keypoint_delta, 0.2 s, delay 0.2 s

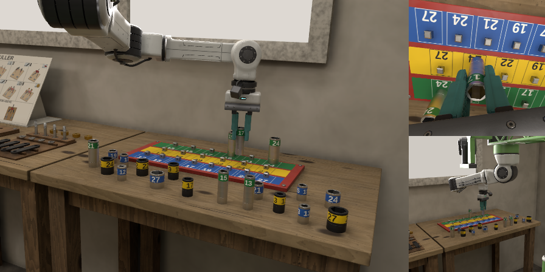R 112 259 1090, 0 100 0, -99 0 13, 23. Base. Camera 356, 1 24 97, 100 -4 0

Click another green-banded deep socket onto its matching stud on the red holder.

R457487590478500503523500497 B500500500
